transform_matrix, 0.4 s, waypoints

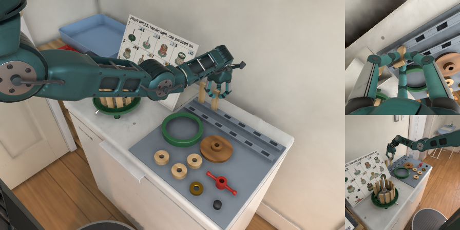R 714 76 113, 10 2 -99, -75 -66 -9, 14, tips 0 -16 152, 12 7 153, -14 8 152. Base. Camera 88 -459 789, 42 57 -71, 81 -59 1
matrix: 0.657 -0.747 0.103 0.714 -0.752 -0.659 0.021 0.076 0.052 -0.091 -0.994 0.113; gripper: 0.014; thumb: 0.000 -0.016 0.152; index: 0.012 0.007 0.153; middle: -0.014 0.008 0.152
base: 0.000 0.000 0.000

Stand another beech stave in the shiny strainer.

matrix: 0.657 -0.747 0.103 0.714 -0.752 -0.659 0.021 0.076 0.052 -0.091 -0.995 0.115; gripper: 0.000; thumb: 0.000 -0.008 0.150; index: 0.005 0.003 0.149; middle: -0.005 0.003 0.149
